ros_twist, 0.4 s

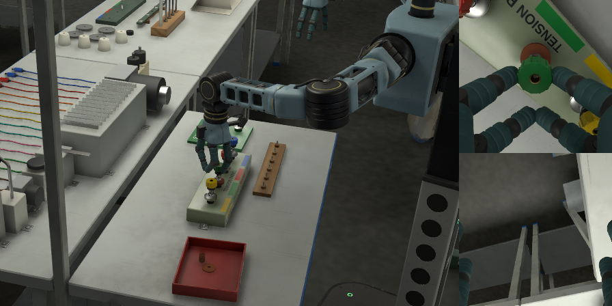R 425 -204 285, 0 0 -100, 0 100 0, 112, tips 19 -66 131, 19 66 131, -19 66 131, -19 -66 131. L 403 459 105, 0 0 -100, -86 52 -1, 23, tips 19 19 131, 19 -20 132, -19 -6 127, -19 7 127. Base. Camera -331 1830 981, 40 -79 -47, -88 -48 6

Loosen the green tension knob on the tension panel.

right_twist: {linear: {x: 0.000, y: 0.000, z: 0.000}, angular: {x: 0.00, y: 0.00, z: 0.00}}
right_gripper: {position: 0.112}
right_thumb: {thumb_x: 0.000, thumb_y: 0.000, thumb_z: 0.000}
right_index: {index_x: 0.000, index_y: 0.000, index_z: 0.000}
right_middle: {middle_x: 0.000, middle_y: 0.000, middle_z: 0.000}
right_ring: {ring_x: 0.000, ring_y: 0.000, ring_z: 0.000}
left_twist: {linear: {x: 0.023, y: -0.027, z: 0.001}, angular: {x: 0.01, y: -0.01, z: -1.91}}
left_gripper: {position: 0.037}
left_thumb: {thumb_x: 0.000, thumb_y: 0.024, thumb_z: 0.001}
left_index: {index_x: 0.000, index_y: -0.015, index_z: 0.001}
left_middle: {middle_x: 0.000, middle_y: -0.040, middle_z: 0.009}
left_ring: {ring_x: 0.000, ring_y: 0.038, ring_z: 0.009}
cmd_vel: {linear: {x: 0.000, y: 0.000}, angular: {z: 0.000}}
